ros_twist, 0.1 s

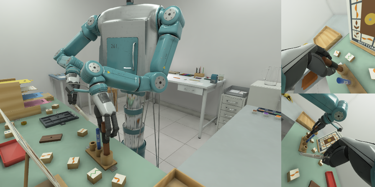R 374 -80 179, 31 18 -93, 64 68 35, 8, tips 15 35 125, 21 57 126, 5 59 125. L 441 166 131, 1 0 -100, -28 -96 0, 31, tips 15 -24 124, 24 -70 125, 6 -70 125. Base. Camera 803 512 417, -83 -48 -28, -50 87 1

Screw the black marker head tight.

right_twist: {linear: {x: 0.000, y: 0.000, z: 0.000}, angular: {x: 0.00, y: 0.00, z: 0.00}}
right_gripper: {position: 0.000}
right_thumb: {thumb_x: 0.000, thumb_y: 0.000, thumb_z: 0.000}
right_index: {index_x: 0.000, index_y: 0.000, index_z: 0.000}
right_middle: {middle_x: 0.000, middle_y: 0.000, middle_z: 0.000}
left_twist: {linear: {x: 0.000, y: 0.000, z: 0.000}, angular: {x: 0.00, y: 0.00, z: 0.00}}
left_gripper: {position: 0.030}
left_thumb: {thumb_x: 0.000, thumb_y: 0.000, thumb_z: 0.000}
left_index: {index_x: 0.000, index_y: 0.000, index_z: 0.000}
left_middle: {middle_x: 0.000, middle_y: 0.000, middle_z: 0.000}
cmd_vel: {linear: {x: 0.000, y: 0.000}, angular: {z: 0.00}}
